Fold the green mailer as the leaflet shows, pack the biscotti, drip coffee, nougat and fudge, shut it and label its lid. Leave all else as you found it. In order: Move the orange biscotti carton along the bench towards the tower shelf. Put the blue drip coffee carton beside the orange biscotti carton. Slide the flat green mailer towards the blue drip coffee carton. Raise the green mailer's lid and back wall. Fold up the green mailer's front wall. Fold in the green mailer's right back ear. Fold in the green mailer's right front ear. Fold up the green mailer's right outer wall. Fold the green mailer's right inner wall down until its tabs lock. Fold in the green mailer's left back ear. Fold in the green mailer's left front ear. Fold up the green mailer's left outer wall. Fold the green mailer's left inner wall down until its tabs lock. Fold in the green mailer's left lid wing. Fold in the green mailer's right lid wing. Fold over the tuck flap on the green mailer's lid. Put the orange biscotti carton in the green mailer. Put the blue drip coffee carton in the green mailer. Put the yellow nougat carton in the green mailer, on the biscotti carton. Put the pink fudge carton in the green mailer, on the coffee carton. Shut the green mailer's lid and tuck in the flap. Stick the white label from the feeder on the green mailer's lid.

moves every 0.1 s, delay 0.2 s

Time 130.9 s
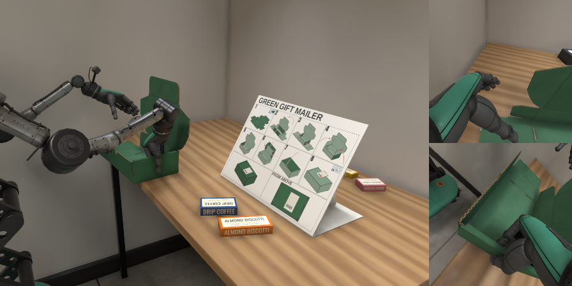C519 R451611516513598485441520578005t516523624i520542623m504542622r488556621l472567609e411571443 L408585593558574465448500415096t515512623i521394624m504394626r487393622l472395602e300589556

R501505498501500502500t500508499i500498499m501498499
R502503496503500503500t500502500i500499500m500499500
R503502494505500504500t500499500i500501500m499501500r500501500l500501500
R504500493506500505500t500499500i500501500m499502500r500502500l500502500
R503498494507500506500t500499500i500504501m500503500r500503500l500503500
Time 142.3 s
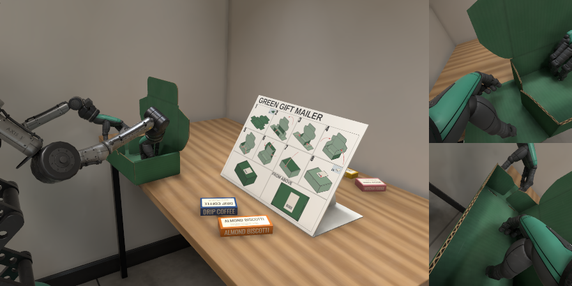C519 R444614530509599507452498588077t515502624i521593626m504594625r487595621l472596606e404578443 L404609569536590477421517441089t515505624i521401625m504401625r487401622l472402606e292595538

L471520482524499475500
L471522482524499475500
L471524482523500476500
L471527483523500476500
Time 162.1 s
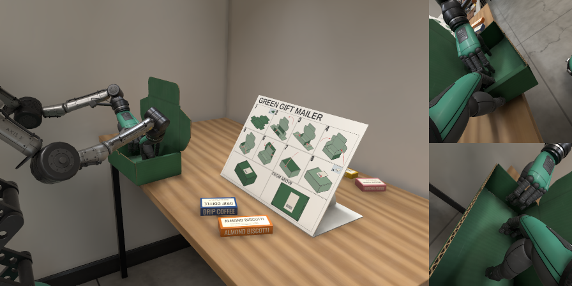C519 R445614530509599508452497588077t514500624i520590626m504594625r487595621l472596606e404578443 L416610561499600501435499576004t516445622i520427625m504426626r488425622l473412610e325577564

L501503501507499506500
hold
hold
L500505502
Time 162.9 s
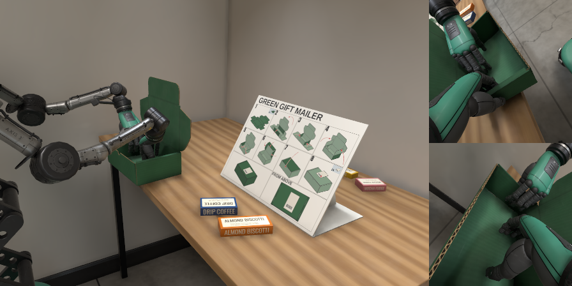C519 R445614530509599508452497588077t514500624i520590626m504594625r487595621l472596606e404578443 L416610561490599513436484575005t516446622i521427625m504426625r488426621l473412610e328575564

L500508503500499502500t500489495i500498500r500503499l500501500
Lt500491496m500509498
Lt500492497i500498500m500508499r500501500
Lt500493497i500498500
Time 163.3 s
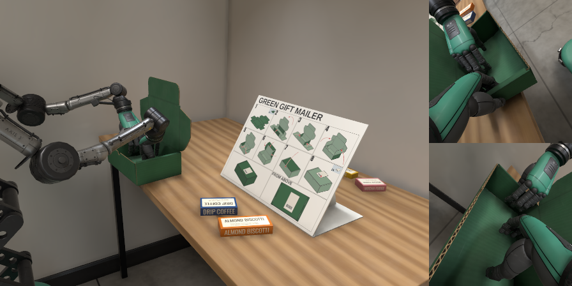C519 R445614530509599508452497588077t514500624i520590626m504594625r487595621l472596606e404578443 L416610561490599513436484575006t515447623i521424625m504427625r488426621l473412609e328575564

L500506502499500501500t501488494i500501499m500510498l500501500
L501505501498501499500t501486494r500502500
L502505500496502498500t501485494i500504500m501512498
L503504499495502497500i500503500
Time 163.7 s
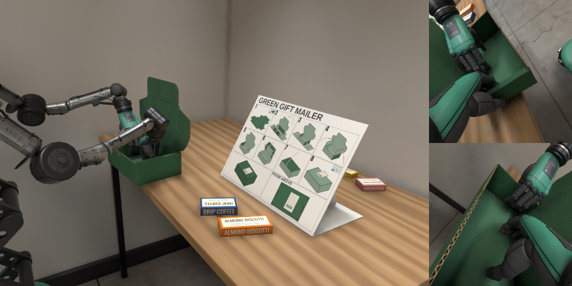C519 R445614530509599508452497588077t514500624i520590626m504594625r487595621l472596606e404578443 L416611561490599512436485575007t515447623i521424625m504427625r488426621l473413609e328575564

L504503497495502497500t502484493r500502500l500501500
L505503496495503497500t501483492m500510497
L505503495494503497500
L506502495494503496500m500508497r500501500
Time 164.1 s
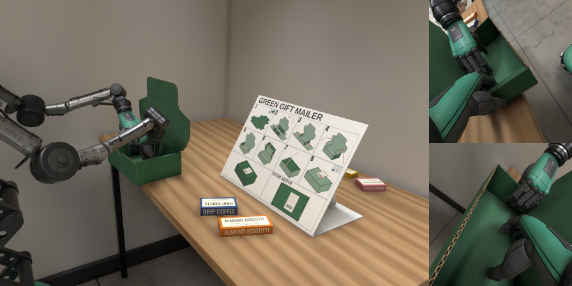C519 R444614530509599508452497588077t514499624i520589626m504594625r487595621l472596606e404578443 L417611561495600507438492578006t516449624i521427625m504430626r488428621l473414609e328576564

R499508499 L506502494495502497500r500501500
R499500498498500500500 Lt501480491m500505498
R499492498500500500500 L505502495r500501500
R500483498502500500500i502504499 Lt501481491m500507498
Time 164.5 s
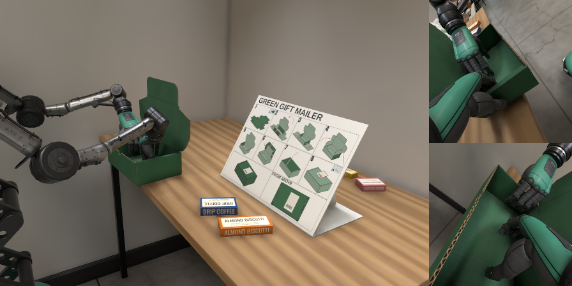C519 R444614530509599508452497588077t515499624i519589626m504594625r487595621l472596606e404578443 L418611560499600501440499580007t516452624i521427625m504432625r488429621l473414609e327576564

R499482498503500500500 Lt501484492i500503499m500511497
R499490499i500501500 Lt499486493i500506499r500501500
Li500507499m501510498r500501500
R500500500
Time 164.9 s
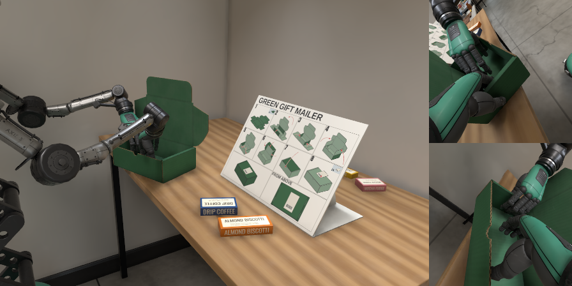C519 R444609529508599510452495588079t515500624i521594625m504594625r487595621l472596606e405578441 L419611558500600500441500580004t517446622i521424625m503430625r488429621l473414609e328576563

hold
L499501500
R498500498 L497501499 B502500500
R495500497 L494501497 B506500500
R492501495 L492501495t497486493r500501500 B509500500
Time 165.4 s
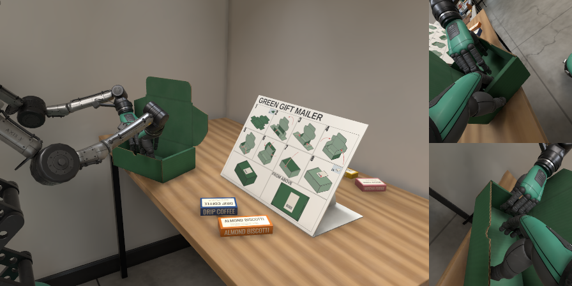C519 R444608529508599511452495588080t515500624i521595626m504594625r487595621l472596606e405578441 L419611558500600500440500580004t517446622i521425625m504430625r488430621l473414609e328576563

R492502495 L492501495 B511500500
R493501496 L493501496 B510500500
R494500497 L494501497 B508500500
hold
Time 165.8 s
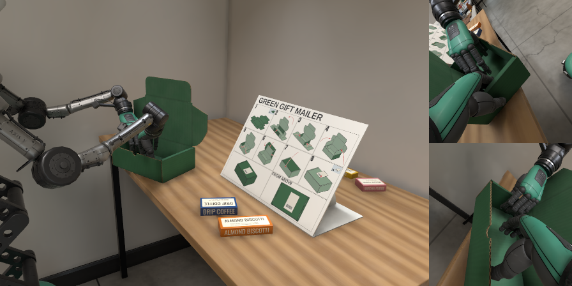C519 R444608529508599511452495588080t515500624i521595626m504594625r487595621l472596606e406580440 L419611558500600500440500580004t517447623i521425625m504431625r488431621l473414609e327578565

hold
hold
Lt496486493r500501500
R500500500
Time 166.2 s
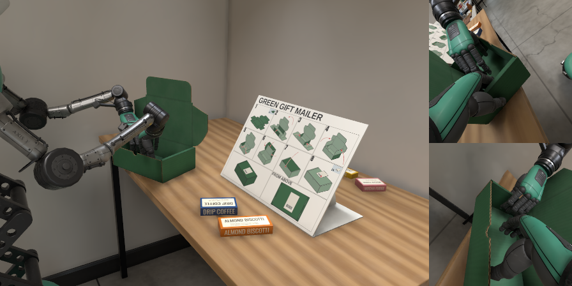C519 R444608529508599511452495588080t515500624i521595626m504594625r487595621l472596606e407581440 L419611559500600500440500580004t517447623i521425625m504431625r488431621l473414609e328579566

hold
hold
R501501505500501500500 L500499508500504500500
R502502510499501500500 L501499515501507500500
R502502514499502500500 L502499521501509500500
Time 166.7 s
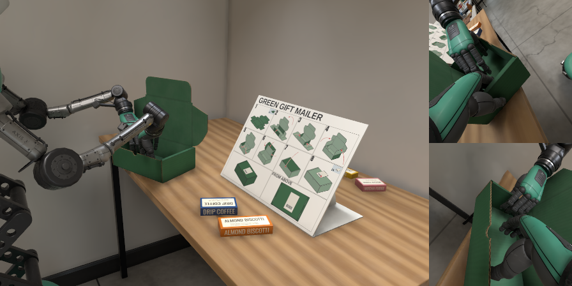C519 R444608529508599511452495588080t515500624i521595626m504594625r487595621l472596606e407581440 L419611559500600500441500581004t517447623i521425625m504431625r488432621l473414609e328579566

R502502514499502499500 L503499521500509500500
R501502513499502499500 L502499521500509500500
R502502512499502500500e505493508 L502499520500509500500t495486493i501505499r500501500
R502501513e507492507 L502499521501509501500
